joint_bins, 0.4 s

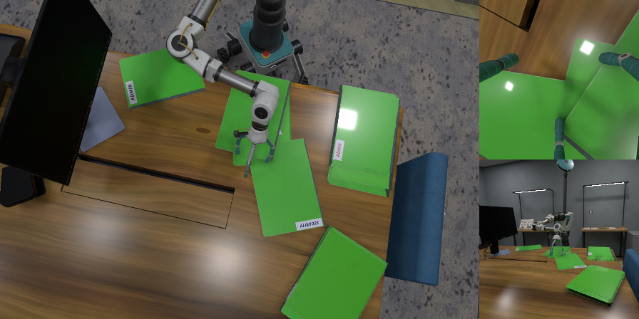R joints 65 62 -68 102 46 -83 -94, 676 -480 35, 34 -33 -88, -62 63 -47, 125, tips 0 -69 199, 61 34 200, -60 35 199. Torso joints 258. Base. Camera 953 -684 1418, -22 12 -97, 47 89 1

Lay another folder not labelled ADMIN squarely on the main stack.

121 135 128 161 124 115 151 185 128 128 128 128 129 127 128 128 128 128 128 128 128
